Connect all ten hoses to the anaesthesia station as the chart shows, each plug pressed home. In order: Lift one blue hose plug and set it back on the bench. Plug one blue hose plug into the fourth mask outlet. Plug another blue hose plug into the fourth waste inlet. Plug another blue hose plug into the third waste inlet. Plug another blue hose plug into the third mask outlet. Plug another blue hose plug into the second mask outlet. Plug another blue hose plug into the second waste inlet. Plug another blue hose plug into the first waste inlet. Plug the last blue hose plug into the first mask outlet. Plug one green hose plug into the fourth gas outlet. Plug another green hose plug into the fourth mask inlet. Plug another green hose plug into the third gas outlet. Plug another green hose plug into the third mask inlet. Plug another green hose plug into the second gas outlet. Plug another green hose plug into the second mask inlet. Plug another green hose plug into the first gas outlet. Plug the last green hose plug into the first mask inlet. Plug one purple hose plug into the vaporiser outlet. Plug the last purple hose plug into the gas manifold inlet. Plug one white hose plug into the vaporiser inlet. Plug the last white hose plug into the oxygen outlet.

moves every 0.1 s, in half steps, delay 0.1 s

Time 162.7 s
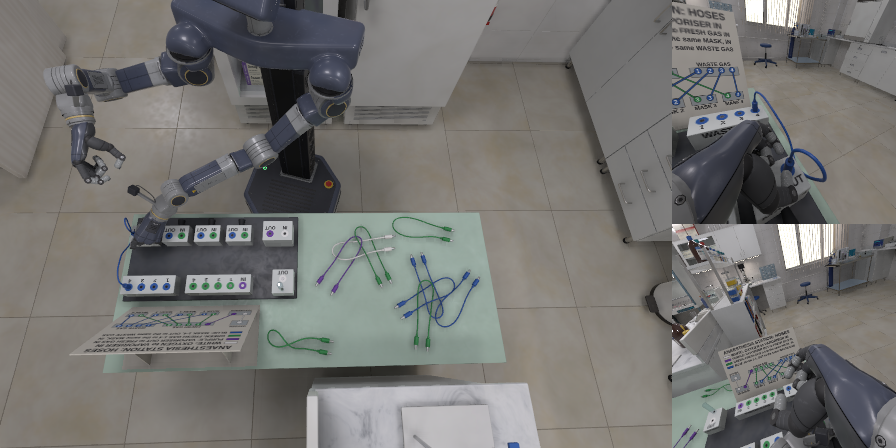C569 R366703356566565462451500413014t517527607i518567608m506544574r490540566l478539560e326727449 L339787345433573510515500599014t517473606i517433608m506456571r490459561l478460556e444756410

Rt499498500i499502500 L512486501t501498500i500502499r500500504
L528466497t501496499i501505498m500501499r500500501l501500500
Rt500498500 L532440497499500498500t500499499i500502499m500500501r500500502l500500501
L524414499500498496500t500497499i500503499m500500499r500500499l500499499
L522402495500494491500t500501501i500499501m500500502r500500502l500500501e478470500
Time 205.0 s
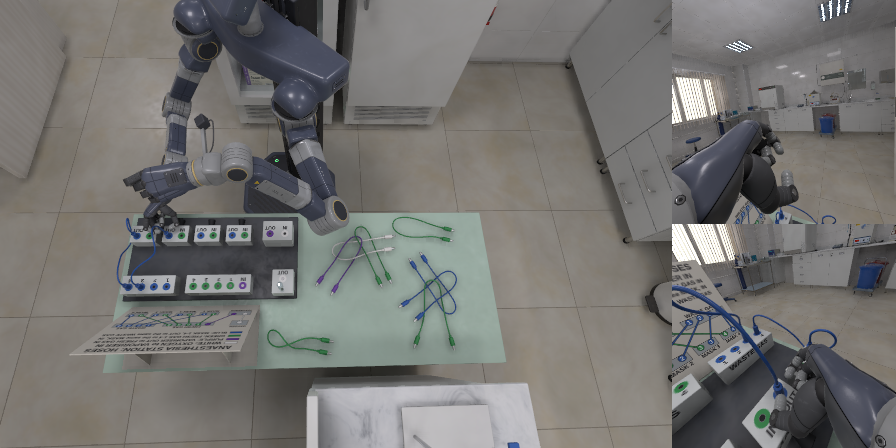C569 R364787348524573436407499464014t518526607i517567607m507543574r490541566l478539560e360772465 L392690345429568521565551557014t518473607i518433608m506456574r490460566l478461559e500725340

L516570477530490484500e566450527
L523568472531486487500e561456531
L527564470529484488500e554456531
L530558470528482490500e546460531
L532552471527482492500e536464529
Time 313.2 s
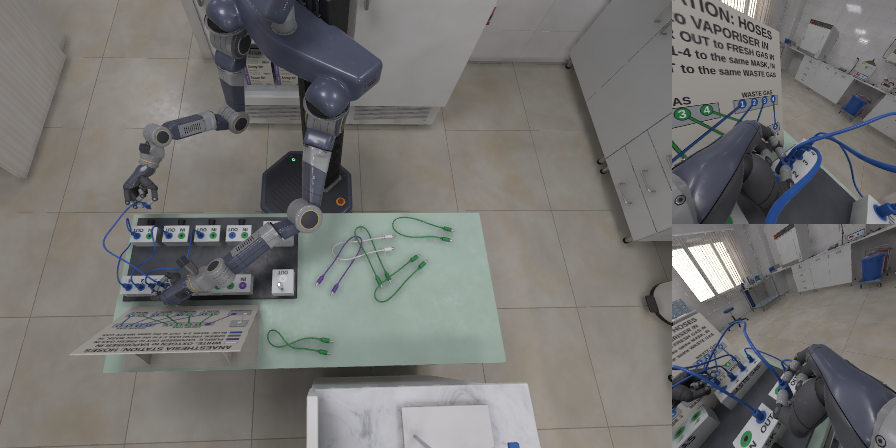C569 R352770363530555422407500464003t517533607i518558609m507545563r490543556l478542551e410781462 L368782303425553540548500588003t518467607i519442608m507455562r490456556l478458551e482753352

L502512501
L502508501
L502508501
L501506503
hold
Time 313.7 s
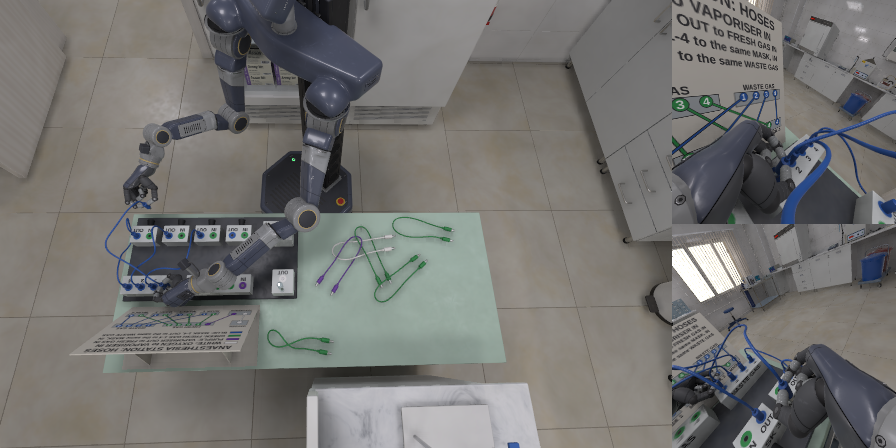C569 R352770363530555422407500464003t517533607i518558609m507545563r490543556l478542551e410781462 L368786303426553541548499587003t518467607i519442608m507455562r490456556l478458551e480754353

Lt501490495i502510495m500500501
Lt501488494i502512494
Lt501486493i502513492
L501502503497500493500i501513492
L503502502489500481500t500487493
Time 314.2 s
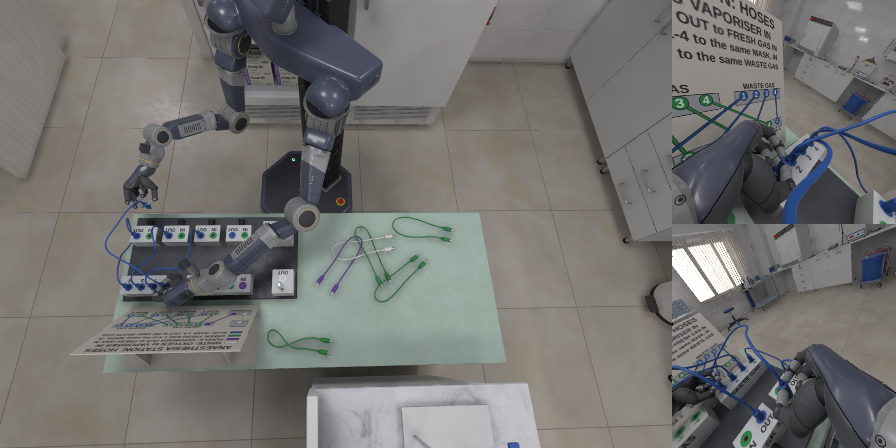C569 R352770363530555422407500464003t517533607i518558609m507545563r490543556l478542551e410781462 L368786303426553541548499587003t519467607i520442608m507455563r490456556l478458551e480754353

L504504500485500471500t501488494i502511494
L504506500484500470500t500489494i500510494
L504504500486500477500t500492496i499508496
Lt500491496
hold
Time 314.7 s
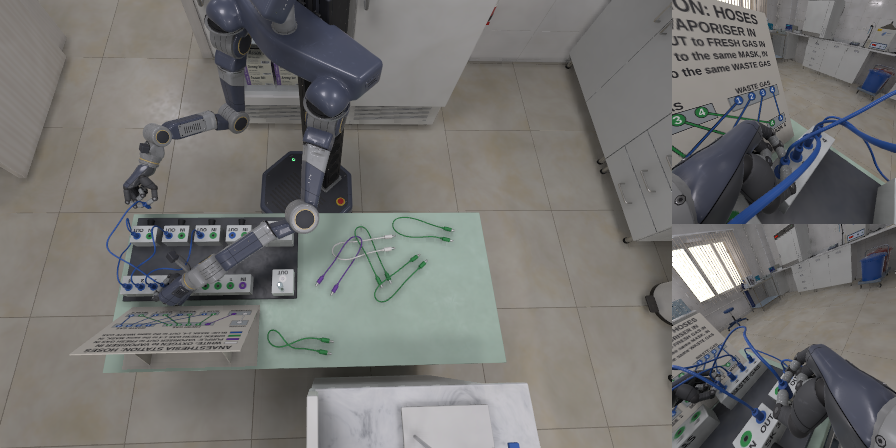C569 R352770363530555422407500464003t517533607i518558609m507545563r490543556l478542551e410781462 L369788303439572534548500588003t518467606i518442608m507455563r490456556l478458551e480747349

Rt502516492i504482487
hold
hold
Lt501487493i503513492r500501501e499494497
L504502505t502482490i504517489
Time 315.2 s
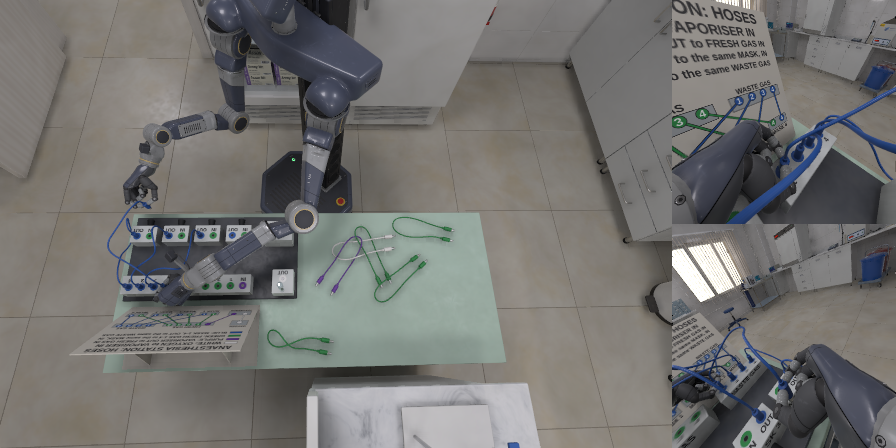C569 R352770363530555422407500464003t517533607i518558609m507545563r490543556l478542551e410781462 L369788303440573533548500588003t518467607i518442608m507455563r490456556l478458551e480747348

L503506507
L503514507501500498500t501482489i504518488r500500499
L503522507
L503526507
L503528507
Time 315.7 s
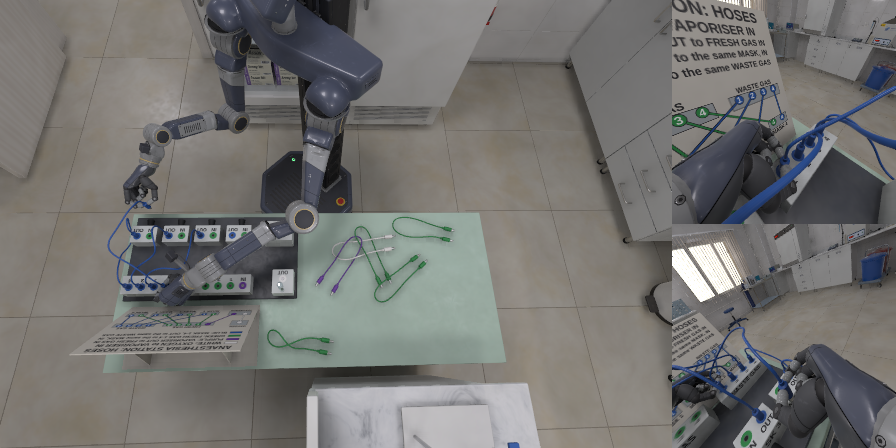C569 R352770363530555422407500464003t517533607i518558609m507545563r490543556l478542551e410781462 L369789303440573533548500588003t519467606i519442608m507455563r490457556l478458551e480746348

L501524506501500498500
R500498500 L504518505
L504510505
L504506505
hold
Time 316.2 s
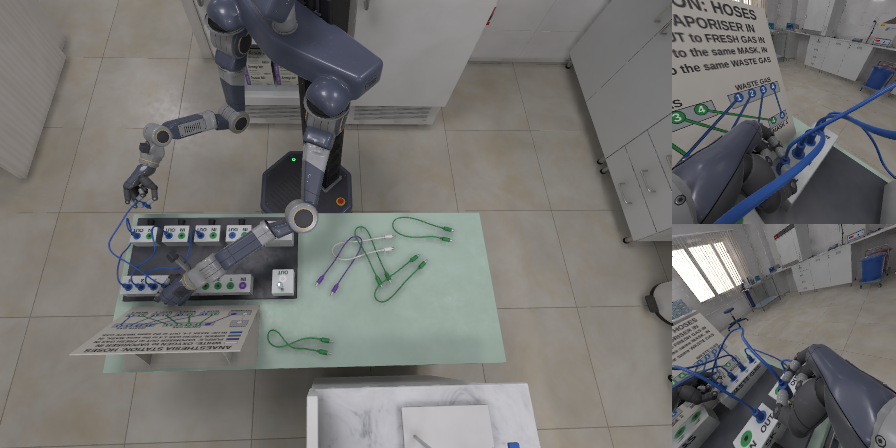C569 R352770363530555422407500464003t517533607i518558609m507545563r490543556l478542551e410781462 L369790303440573533548500588003t520467606i519442608m507455563r490457556l478458551e480747348

hold
L503502507t500487493i502513493
L503498507t500496498i501504498
L501496506t500501500i499499500
L502494504t500503501i497498500
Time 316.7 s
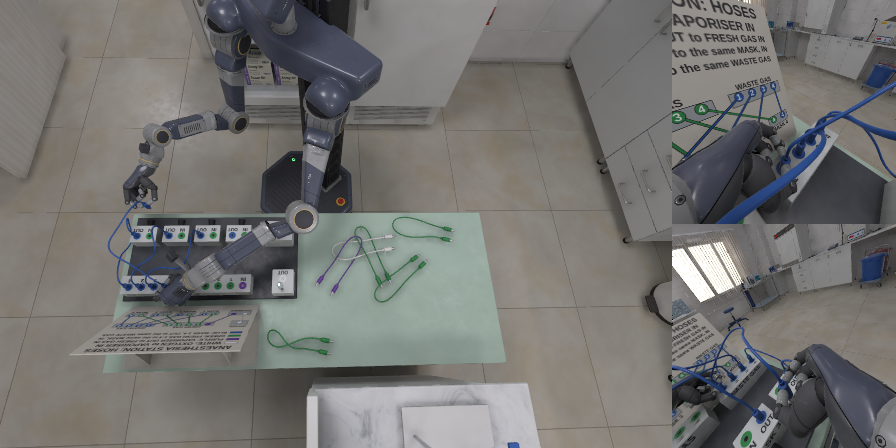C569 R352770363530555422407500464003t517533607i518558609m507545563r490543556l478542551e410781462 L369790303441573533548499588003t520466606i521442608m507455563r490457556l478458551e480747348

L511486498t500504501i499497500
L518478495t500505500i499495499r500500501
L512482496t499505499i499492499m500501505r500501502l500501501
L504492501t498503499i499494499m500501506r500502506l501502505
Lt498501500i499497500m500500506r500501504l500502504
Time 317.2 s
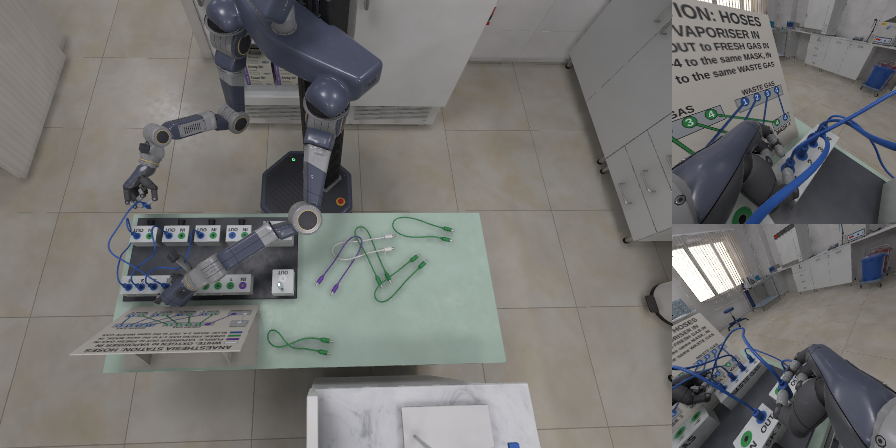C569 R352770363530555422407500464003t517533607i518558609m507545563r490543556l478542551e410781462 L371787302441573533548499588011t519472606i518436608m507455564r490457557l478458551e483746347

L501498503m500500506r500501503l501502504
Lm500501505r500502503l500501505
Lm500501504r500502504
hold
L502500504r500500502
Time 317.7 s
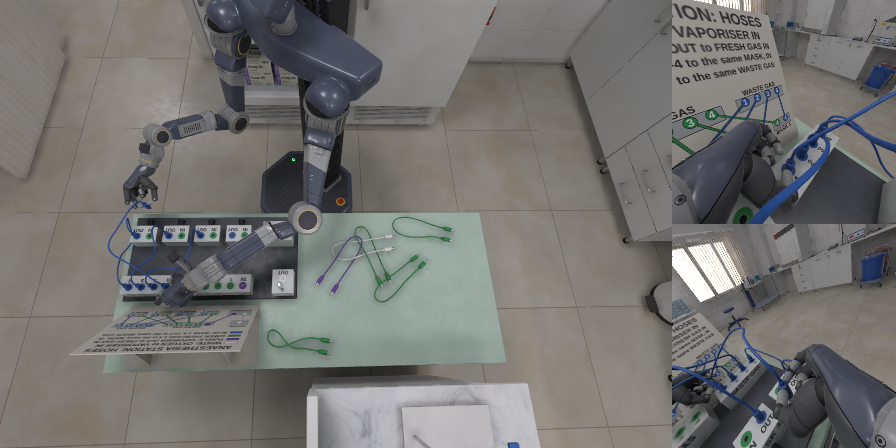C569 R352770363530555422407500464003t517533607i518558609m507545563r490543556l478542551e410781462 L371787302441573533548499588013t517473606i517433608m507456573r490461563l478461558e483746347

hold
Lm500500501r500499501
hold
hold
L512484496
L525468490
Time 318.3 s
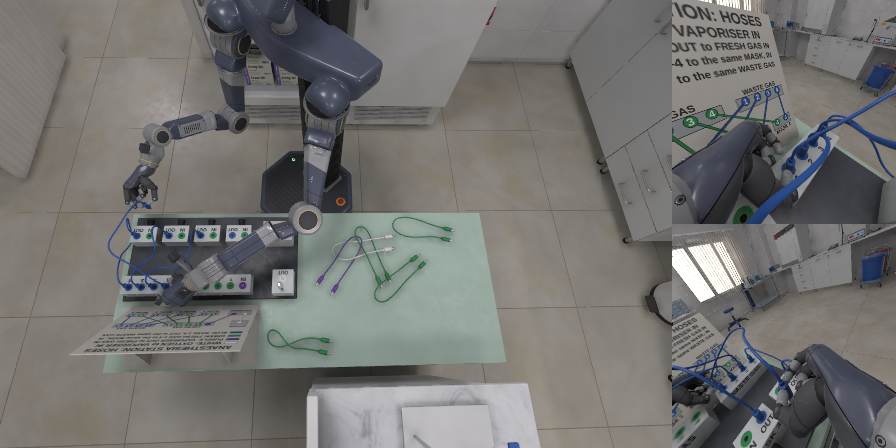C569 R352770363530555422407500464003t517533607i518558609m507545563r490543556l478542551e410781462 L372787302441573533548499588013t517473606i517433608m507457574r490460566l478461559e483746347

L534450496
R504496500 L536438504501500503500e543482485
R518482498 L536432511
R538464493 L534434517501500503500
R558454488 L536436521502502504500
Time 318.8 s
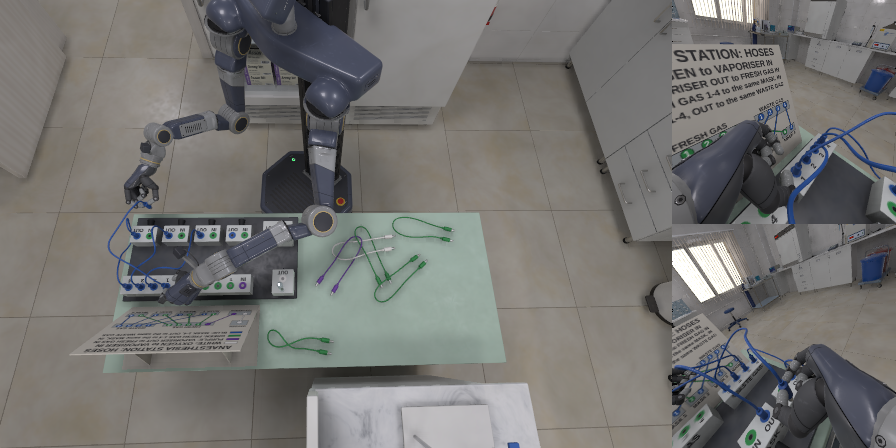C569 R355767362530555422407500464003t517533607i518558609m507545563r490543556l478542551e410781461 L381772302439572533548500588013t517473606i517433608m507457574r490460566l478461559e494743344

R573452483 L539440525
R586462482 L544446531502500504500
R591474481 L549454534502500504500e553496503
R594486480 L553462537e555498507
R594496480500498500500 L556466539503502502500e553504513
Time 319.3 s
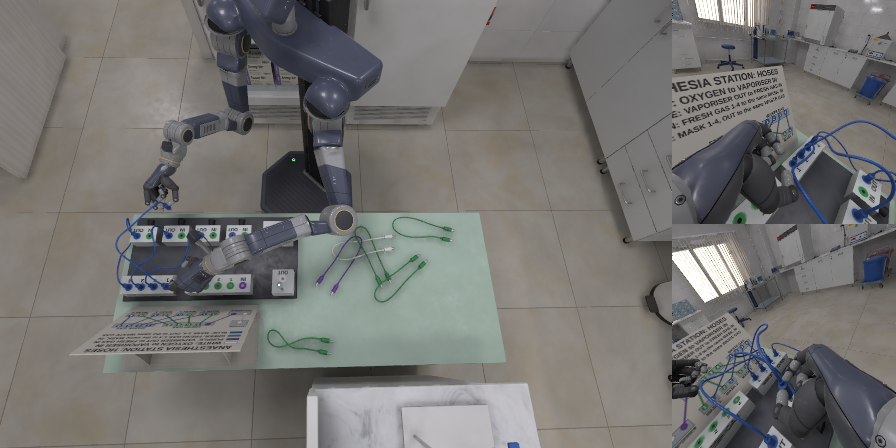C569 R377758356530555422407500464003t517533607i518558609m507545563r490543556l478542551e414781460 L393757309437570534548500588013t517473606i517433608m507457574r490460566l478461559e507741344

R595500478 L558472540502502504500e555508519
R592504479 L559476541502500504500
R591512481 L559478541502500504500
R590522479502500501500 L560476539
R583538482 L559476541502502501500e550508530
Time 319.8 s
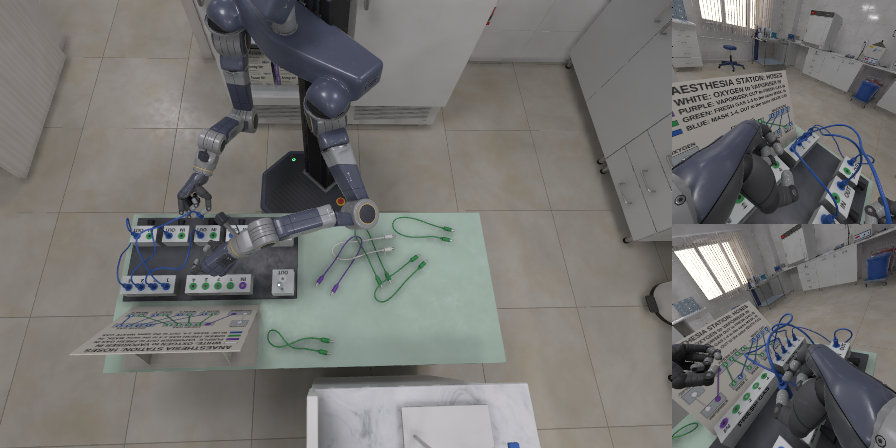C569 R403760350530555422407500464003t517533607i518558609m507545563r490543556l478542551e420782461 L410750319435567535547500588013t517473606i517433608m507457574r490460566l478461559e523744350

R572554485 L559476541502502504500e550506533
R553572489 L559478541e548508536
R534580496 L556480539502502501500e544510536
R517568499 L544482531502502501500e532508528
R504548500 L531486522e523504520
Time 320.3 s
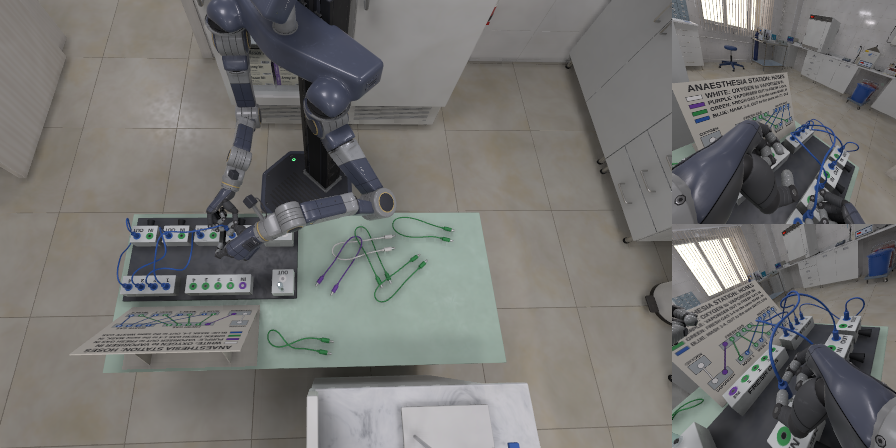C569 R418778346530556423407500463003t517533607i518558609m507545563r490543556l478542551e423783466 L426744329433565536548500588013t517473606i517433608m507457574r490460566l478461559e537747359

R499524502 L514492511502500501500e511502512
R498506503 Le501502503
hold
hold
R501498503 L501498503
hold
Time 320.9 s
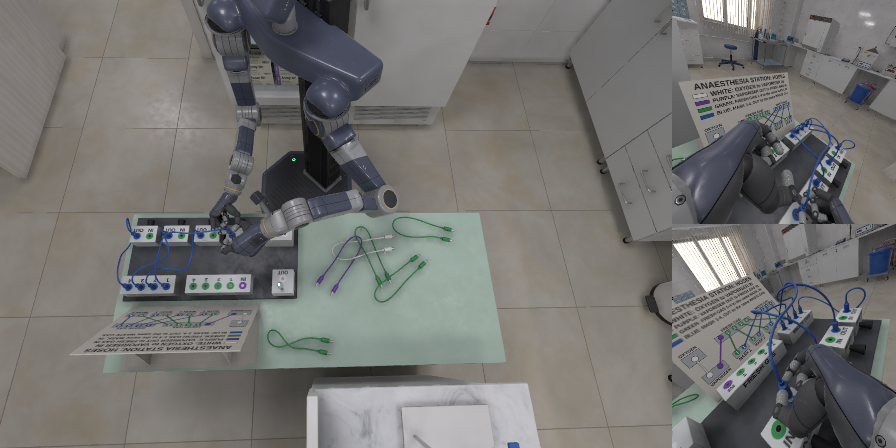C569 R418782346530556423407500464003t517533607i518558609m507545563r490543556l478542551e423784469 L429743331433564537548500588013t517473606i517433608m507457574r490460566l478461559e540748362

hold
R499506502498500503500
R497514501497500505500
R499514502
R501508503
R501508503
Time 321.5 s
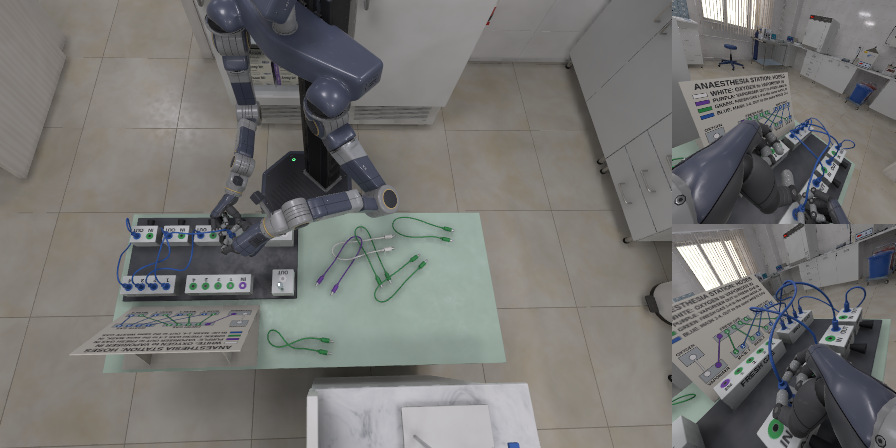C569 R418785346529555422407497464003t517533607i518558609m507545563r490543556l478542551e423784470 L429743331433564537548500588013t517473606i517433608m507457574r490460566l478461559e540748362

R501510503
hold
hold
hold
R500502504511500505500t502513494i504484488
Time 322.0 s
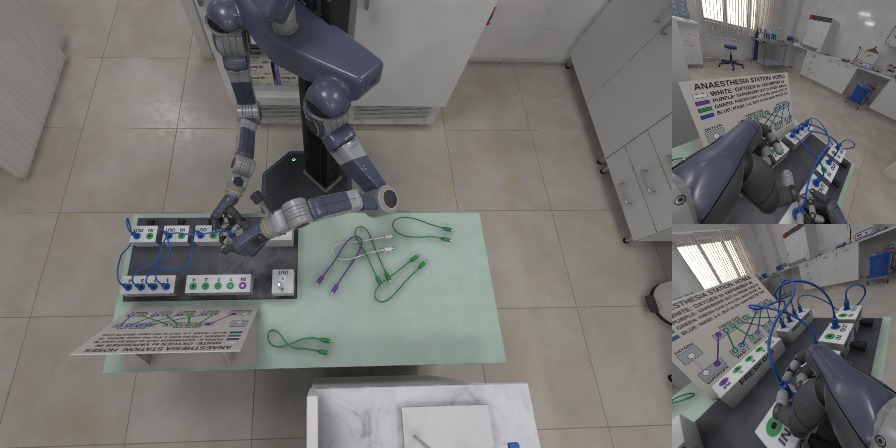C569 R418786346529555422407497464003t517533607i518558609m507545563r490543556l478542551e423784470 L429743331433564537548500588013t517473606i517433608m507457574r490460566l478461559e540748362

R500502504524502511500t501511495i503486489
R501504506528502511500t501509496i503487490
R501506506527500510500t500508497i502488492
R501506506517500506500i502489493
Rt500507497
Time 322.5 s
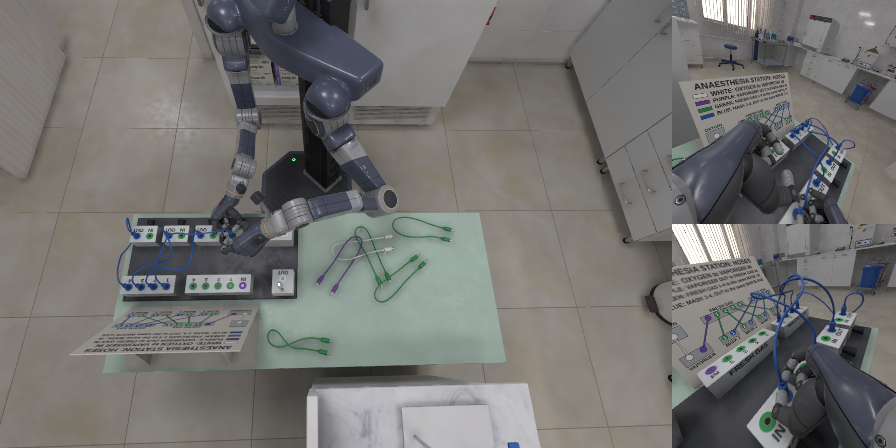C569 R418788347523572435407497463003t518533607i524556607m507545563r490543556l478542551e424782464 L429743331433564537548500588013t517473606i517433608m507457574r490460566l478461559e540748362

Ri495492494
hold
Rt501506498
Ri501491494
Rt501509496i502489493m500500501l501500501
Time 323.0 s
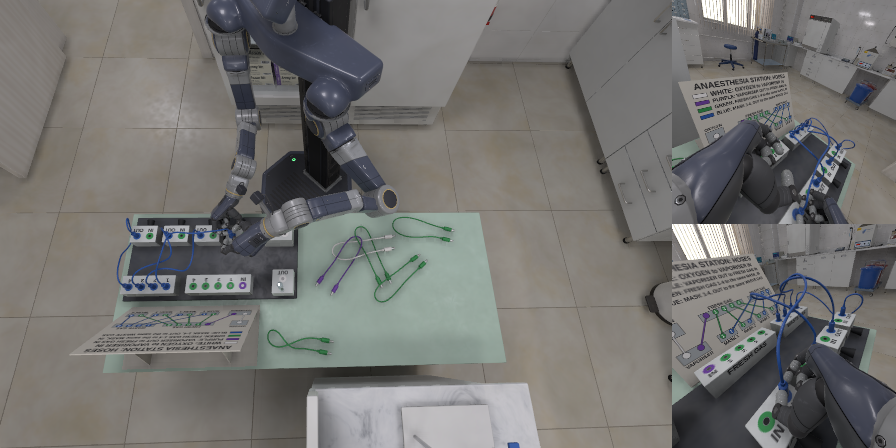C569 R417788347523573436407497464004t518533607i518557607m507545563r490543556l478542551e424782463 L429743331433564537548500588013t517473606i517433608m507457574r490460566l478461559e540748362

R502498504t502515492i504484490r500500501
R503500502t502517490i504483488
R502508501t502518490i504482488
R502516504m500500499r500500499
R502522504
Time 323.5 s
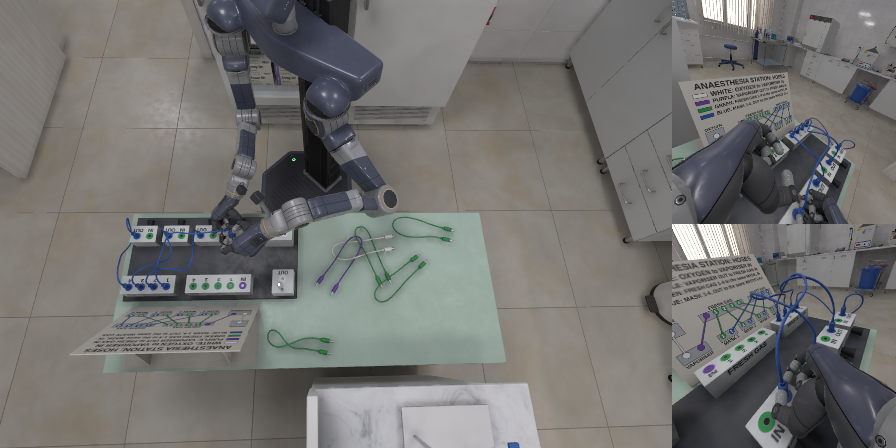C569 R417789347523573435407497464003t519533607i519557607m507545563r490543557l478542551e424782463 L429743331433564537548500588013t517473606i517433608m507457574r490460566l478461559e540748362

R503524502l500500499
R501524503
hold
R502510504
R502502504
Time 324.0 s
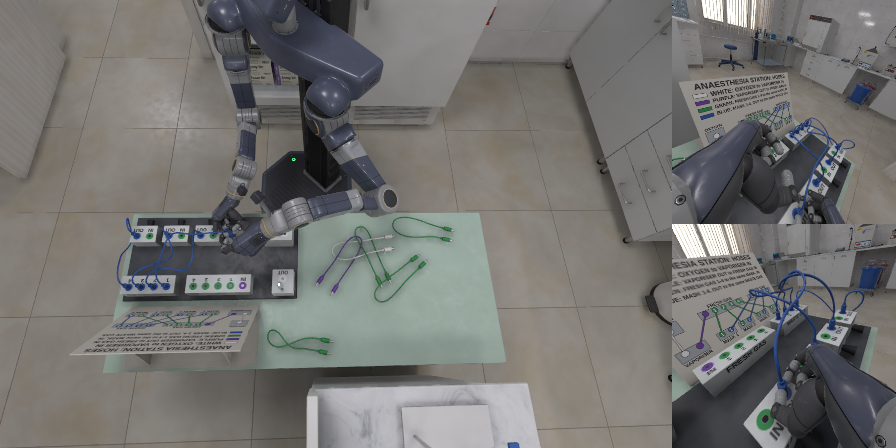C569 R418790347523573435407497464003t520533607i519557607m507545562r490543556l478542551e424782464 L429743331433564537548500588013t517473606i517433608m507457574r490460566l478461559e540748362

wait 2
R502502504t499517491i503483489
R503500502t499508496i501491495
Rt500499500i500499500
Rt500498500i500501500
R501498506t501496501i500503500
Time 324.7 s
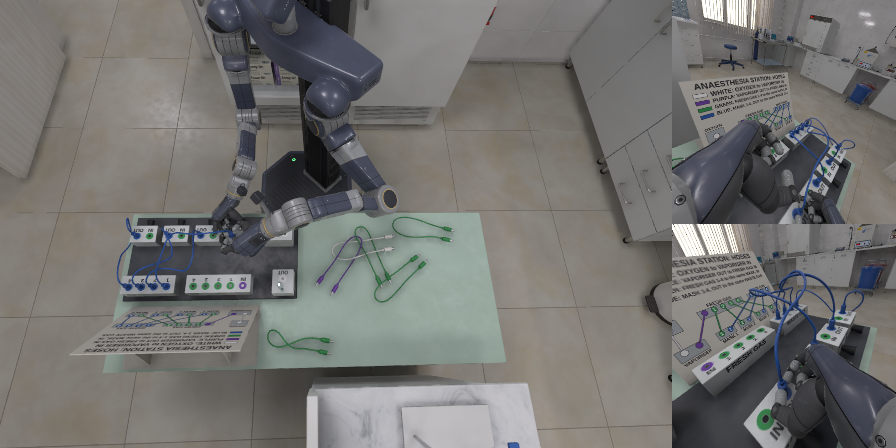C569 R418790347523573436407497464004t520532607i518558608m507545562r490543556l478542551e424782463 L429743331433564537548500588013t517473606i517433608m507457574r490460566l478461559e540748362

R497488512t500495501i500504500
R494478517t499494501i499508500m500499503r500499502l500499502
R495482516t498497499i499507500m500499506r500499504l500499503
Rm500500507r500497505l501498506
Rt499501499m500500506r500499506l500499504
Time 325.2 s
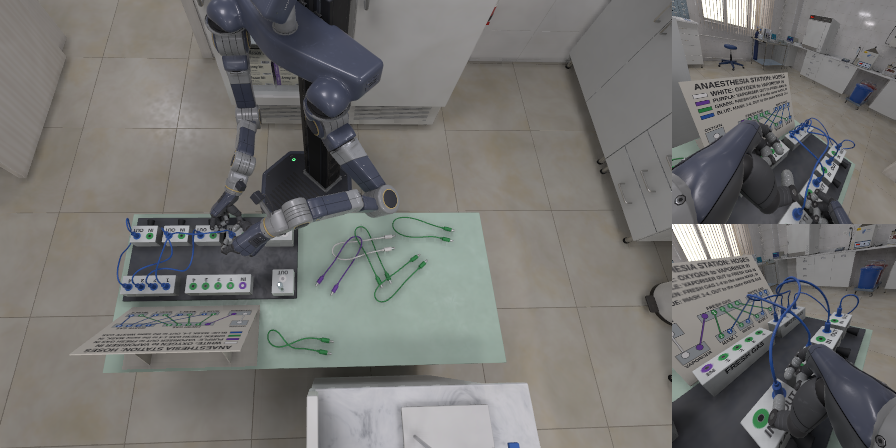C569 R417787350523573436407497464014t519526607i518566608m507544566r490542558l478541553e423783465 L429743331433564537548500588013t517473606i517433608m507457574r490460566l478461559e540748362

Rt499501499m499500506
R500496504t499499500i500502500r500500504l500500502 L501500503498500499500
R494480517r500500502 L503502499495498492500t500497499i500503499m500500499l501500499
R488462530m500500501r500500502 L505504496491496485500t500499500i500501500m499500500l501500500
R479440536500498500500l500500501 L506506494487494475500t500497499i500502499m500500499
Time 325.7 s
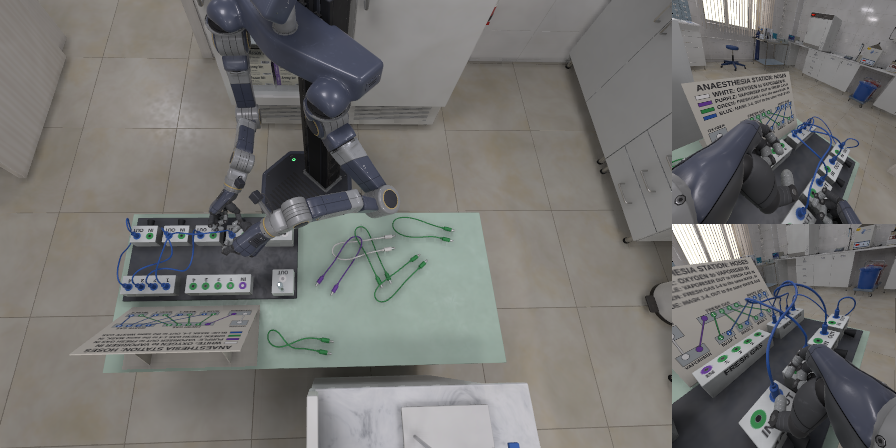C569 R416784352523573436407497464016t517525607i517569608m506544573r490540565l478540557e423783465 L429743330435568535547500588012t517472606i517434607m507457574r490460566l479461559e540747362

R471426538498496499500r500500501l500500501 L508510491485494469500t500496499i500504499m500500497r500500497l500499498
R465420535498496499500 L509512489484492466500t500500501i500500501m500500501r500500501l500500501e497440465
R465418532498496499500 L509512489484492466500t500501501i500499501m500500501r500500501l500500501e490438465
R462418533497496498500 L508510488486492467500e484444466
R458424535497496498500l501499501 L507510490486492467500
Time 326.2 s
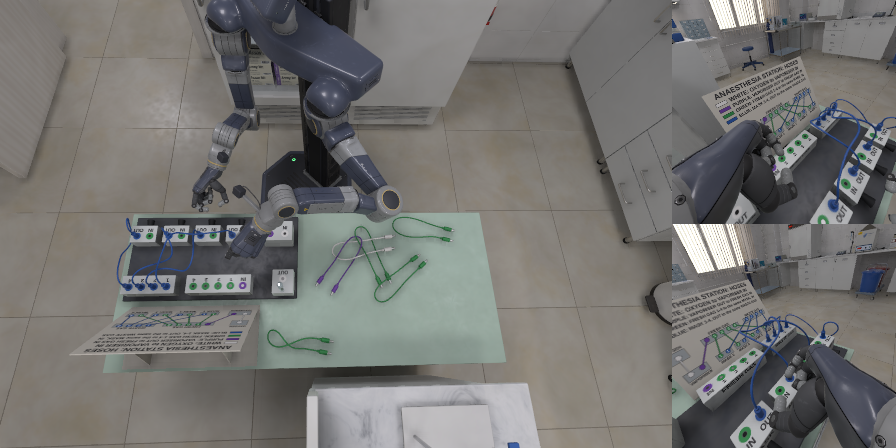C569 R408764361526572435408497461016t517525607i517569608m506544574r490540566l478540558e422782463 L433747326457588520541500591010t518471607i518435608m506457574r490460566l479461560e539733353

R451432539497494498500 L508510491486492467500t500501500
R442442546497494498500 L509512489487492465500
R437456552497496498500 L508512488487492465500
R432470556498496499500 L507510490487494465500
R429482559498494499500 L508510491487494465500e454450475
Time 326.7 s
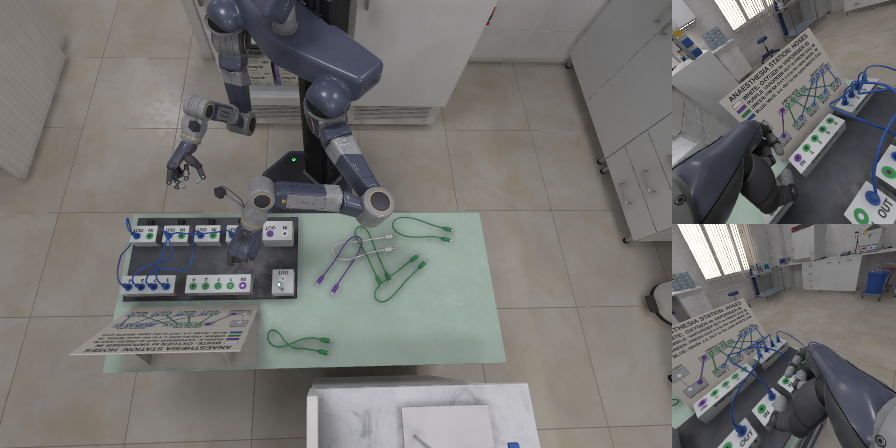C569 R392748373530569434410498457016t517525607i517569608m506544574r490540566l479539559e418780457 L436752322487599505534500594011t517472607i518434608m506457574r490460566l479461560e530719345

R426488559497494498500e477498502 L508512491488492466500e450452477
R426492559498496496500 L509512489490492465500
R428492560498496496500 L509510489490492465500
R428494560498496499500 L507512490490492465500
R426494559498496499500 L507512490490492465500
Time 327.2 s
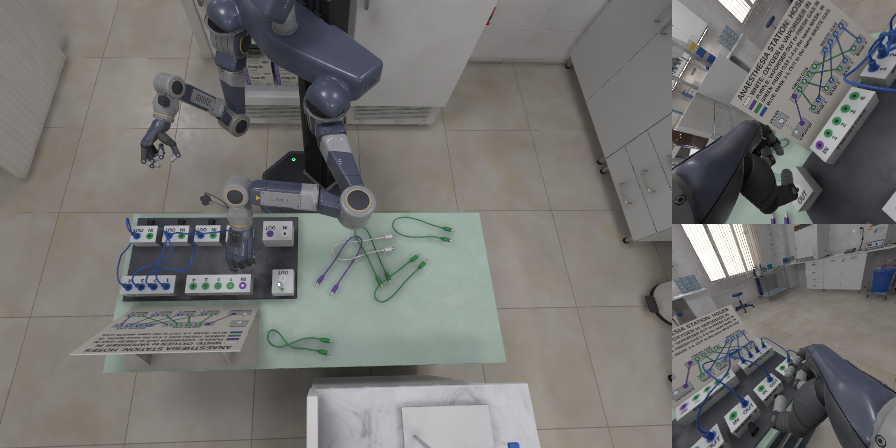C569 R372745390535567434412499453016t517525607i517569608m506544574r490540566l479539559e411779457 L440755318520598495526500596011t517472607i518434608m506457574r490460566l479461560e517708339

R425494561499496497500 L508512491492492464500
R425492561497496498500 L509512489492492464500
R428492560497496498500 L508512488492494464500e436484496
R431494558 L507512490493494467500e438476500
R445494545498498499500 L507508493494494472500e448478502
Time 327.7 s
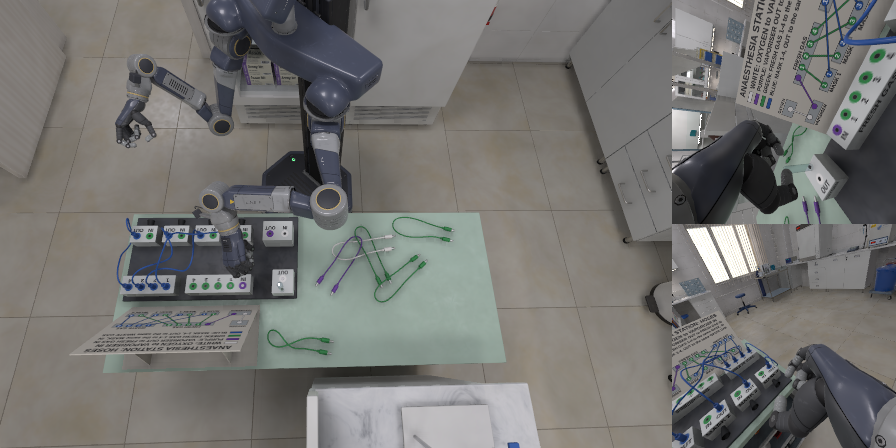C569 R352743406538565434414500449016t517525607i517569608m506544574r490540566l479539559e399775455 L443759314552585490520500598011t517472607i518434608m506457574r490460566l479461560e500703337

R463496531498498499500 L505504496496496481500e465482503
R483498515 L504502498
R497498505
L502500501500500500500
hold
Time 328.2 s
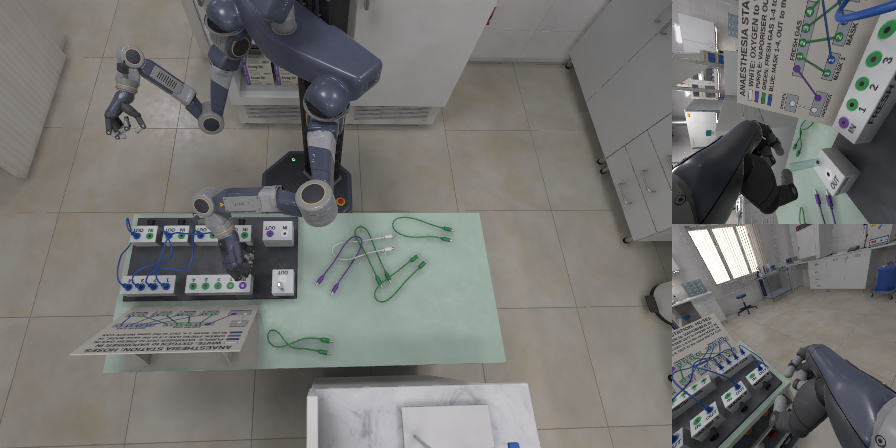C569 R345743411540564434414500448016t517525607i517569608m506544574r490540566l479539559e392773455 L444759313562578489517500599011t517472607i518434608m506457574r490460566l479461560e493699338

hold
L501498503
hold
R502500501
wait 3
B500500502
B499502510
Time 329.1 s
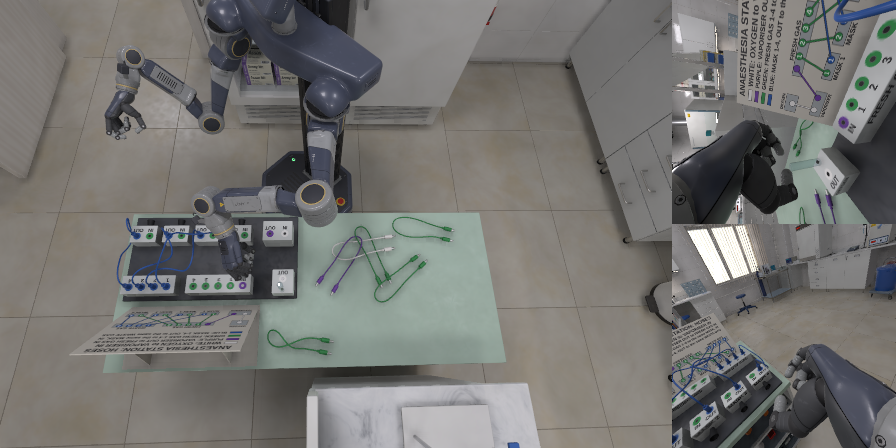C569 R345743411540564434414500448016t517525607i517569608m506544574r490540566l479539559e392773455 L444759313562577489517500599011t517472607i518434608m506457574r490460566l479461560e493699338

B499504521
R504498501 B498505532
B498507542
B497509551
B496510559
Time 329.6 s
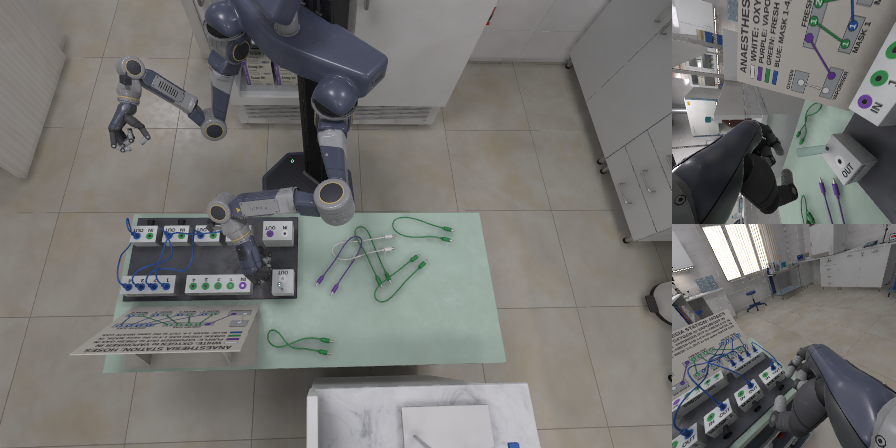C569 R352743398546564438420500440016t517525607i517569608m506544574r490540566l479539559e395773446 L460759310563577495507500600011t517472607i518434608m506457574r490460566l479461560e506699339

B495510566
B495511571
B495512574
B495512576
B495512577
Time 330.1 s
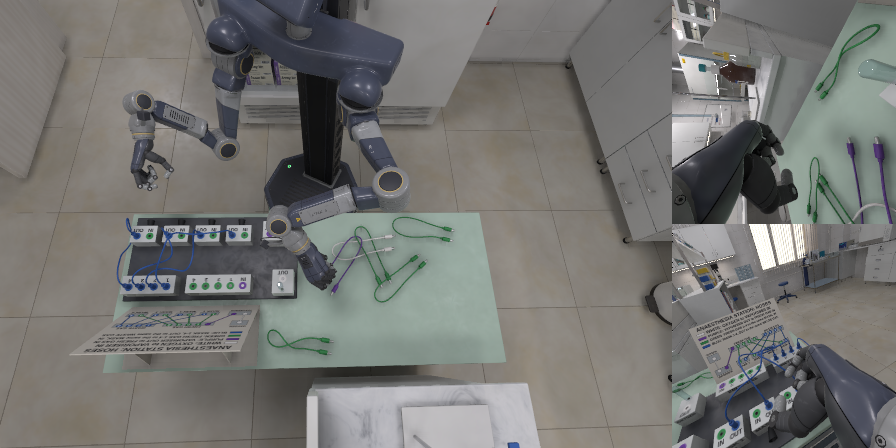C569 R379743368560564452438500422016t517525607i517569608m506544574r490540566l479539559e408773425 L506759309562577512482500598011t517472607i518434608m506457574r490460566l479461560e543699350

B496513576
B496512572
B495511568
B496510562
B497509555
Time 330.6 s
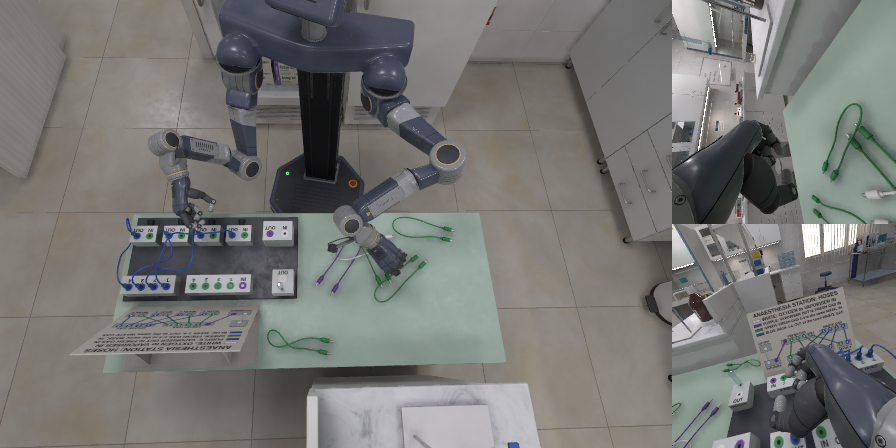C569 R417743342571564471462500407016t517525607i517569608m506544574r490540566l479539559e429773406 L555760322556578529455500589011t517472607i518434608m506457574r490460566l479461560e579699372

B497508546
B497506536
B498504526
B499502516
hold
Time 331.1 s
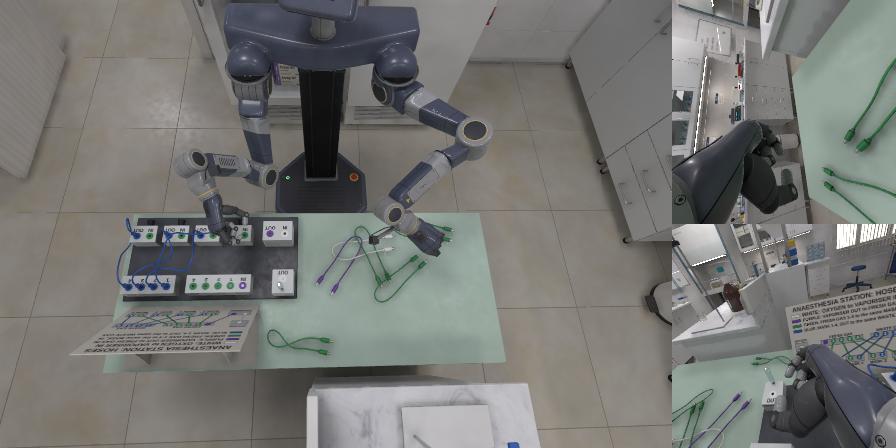C569 R441743333575564483478500402016t517525607i517569608m506544574r490540566l479539559e442773398 L581760337551578537441500581011t517472607i518434608m506457574r490460566l479461560e597699389

hold
hold
hold
hold
L496526499
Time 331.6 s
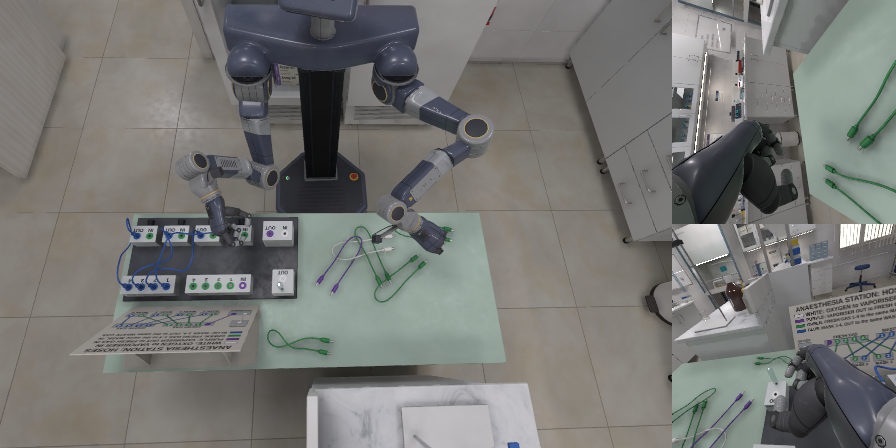C569 R442743333575564484479500402016t517525607i517569608m506544574r490540566l479539559e443773397 L582760337550577538440500580011t517472607i518434608m506457574r490460566l479461560e597699390

L491556496500502500500
L487580494
L486596492498502500500e480554477
L486604492498504500500e478554482
L489600494e477558484
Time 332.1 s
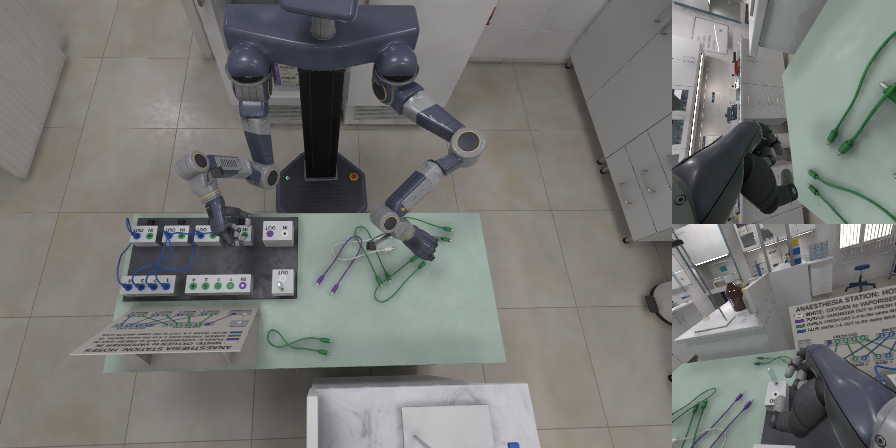C569 R442743333575564484479500402016t517525607i517569608m506544574r490540566l479539559e443772398 L580776336551578538441500581011t517472607i518434608m506457574r490460566l479461560e594709386

L494578499e479548487
L496552503
L498526502
L500506502
hold
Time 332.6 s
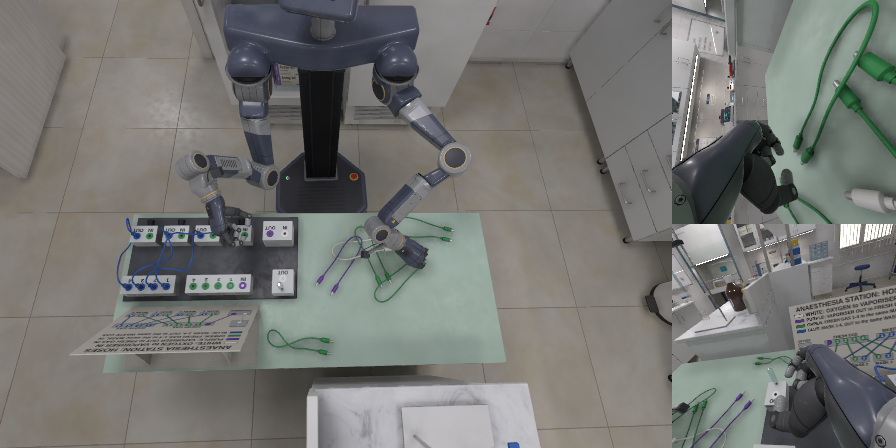C569 R442743333575564484479500402016t517525607i517569608m506544574r490540566l479539559e443773397 L578795335551578537442500581011t517472607i518434608m506457574r490460566l479461560e590720384

hold
L498516500500502500500
L498534500500504500500
L498538502
L498534502
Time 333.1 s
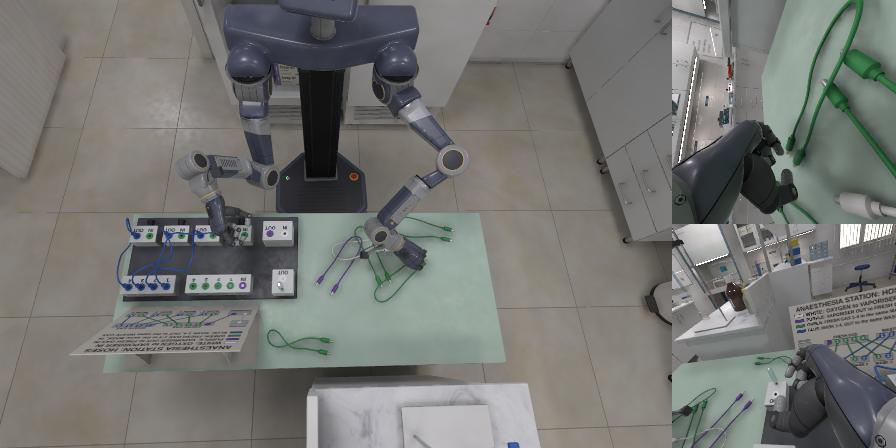C569 R442743333575564484479500402016t517525607i517569608m506544574r490540566l479539559e443773397 L578800335552578536443500582011t517472607i518434608m506457574r490460566l479461560e589722384

L498526502
L500520502
L500514502
L500510502e493502495
hold
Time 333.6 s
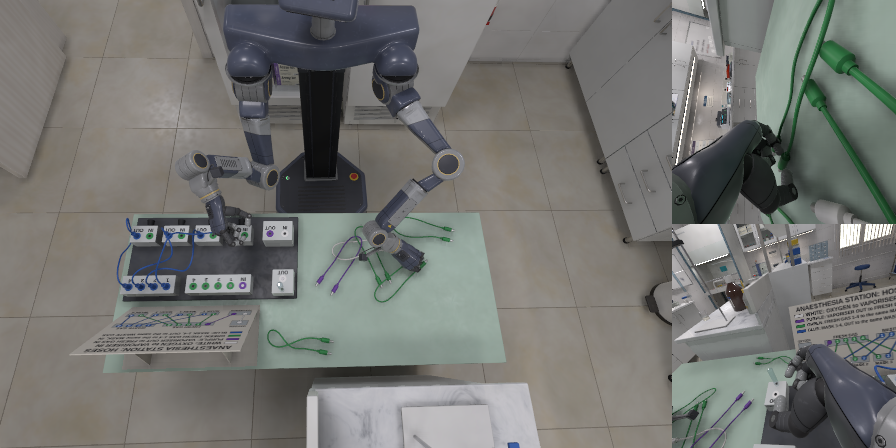C569 R442743333575564484479500402016t517525607i517569608m506544574r490540566l479539559e443773397 L578807335552578536443500582011t517472607i518434608m506457574r490460566l479461560e588727384

L498500502
hold
hold
hold
L502500498t500496500i500504500
L505498495t500495500i500505500
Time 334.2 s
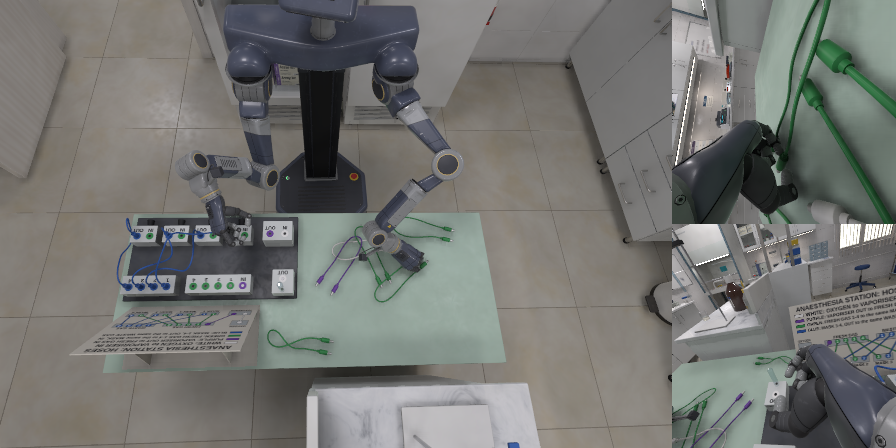C569 R442743333575564484479500402016t517525607i517569608m506544574r490540566l479539559e443773397 L578807335552578536443500582011t517472607i518434608m506457574r490460566l479461560e587726383

L505498495i500505500
L505498495i501505500
Li501505500
Li501505500
Lt500499498i500503498l500500499
